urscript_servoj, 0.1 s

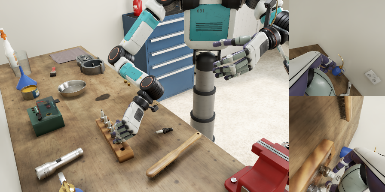R joints 29 38 -47 100 -12 -78 2, 560 -310 70, 22 -83 -52, 93 34 -16, 4, tips 22 30 122, 21 68 123, 6 30 89, -8 25 78, -18 28 74. L joints 36 28 -18 116 66 -64 78, 520 20 368, -6 -97 -23, -98 2 19, 93, tips 15 10 122, 21 -103 119, 4 -105 123, -13 -106 119, -28 -102 98. Torso joints 548. Camera 1174 -19 621, -83 -23 -51, -22 97 -7
servoj([0.5062, 0.6711, -0.8269, 1.7452, -0.2116, -1.3581, 0.0423]) # right
rq_move(244) # right
set_thumb([0.022, 0.030, 0.122]) # right
set_index([0.021, 0.068, 0.123]) # right
set_middle([0.006, 0.030, 0.089]) # right
set_ring([-0.008, 0.025, 0.078]) # right
set_little([-0.018, 0.028, 0.074]) # right
servoj([0.6294, 0.4803, -0.3223, 2.0209, 1.1551, -1.1160, 1.3669]) # left
rq_move(0) # left
set_thumb([0.015, 0.010, 0.122]) # left
set_index([0.021, -0.103, 0.119]) # left
set_middle([0.004, -0.105, 0.123]) # left
set_ring([-0.013, -0.106, 0.119]) # left
set_little([-0.028, -0.102, 0.098]) # left
set_torso([0.548])

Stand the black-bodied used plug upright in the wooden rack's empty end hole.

servoj([0.5088, 0.6681, -0.8275, 1.7427, -0.2117, -1.3586, 0.0409]) # right
set_index([0.021, 0.068, 0.122]) # right
set_middle([0.006, 0.029, 0.089]) # right
set_ring([-0.009, 0.025, 0.078]) # right
set_little([-0.016, 0.029, 0.074]) # right
servoj([0.6295, 0.4804, -0.3223, 2.0199, 1.1556, -1.1158, 1.3662]) # left
